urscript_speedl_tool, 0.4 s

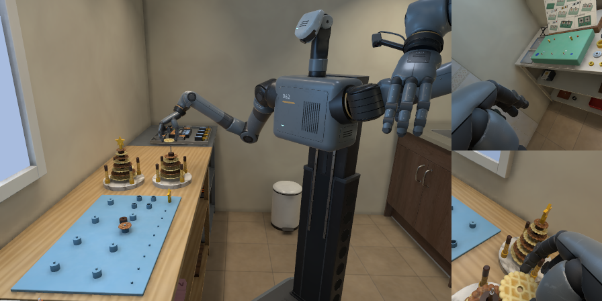R -272 391 1416, 6 95 -30, -98 0 -22, 30, tips 17 15 123, 26 78 125, 6 45 65, -13 42 58. L 331 120 573, 0 100 0, 53 0 85, 96, tips 17 13 122, 29 -106 123, 6 -107 125, -18 -107 121. Base. Camera 596, 0 30 95, 100 -1 0

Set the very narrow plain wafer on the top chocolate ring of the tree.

speedl(in_tool([0.064, -0.014, 0.042, 0.02, 0.02, 0.01]), a=5) # right
rq_move(214) # right
set_thumb([0.000, 0.000, 0.000]) # right
set_index([0.000, 0.000, 0.000]) # right
set_middle([0.000, 0.000, 0.000]) # right
set_ring([0.000, 0.000, 0.000]) # right
speedl(in_tool([0.000, 0.000, 0.000, 0.00, 0.00, 0.00]), a=5) # left
rq_move(0) # left
set_thumb([0.000, 0.000, 0.000]) # left
set_index([0.000, 0.000, 0.000]) # left
set_middle([0.000, 0.000, 0.000]) # left
set_ring([0.000, 0.000, 0.000]) # left
set_base([0.000, 0.000, 0.000])
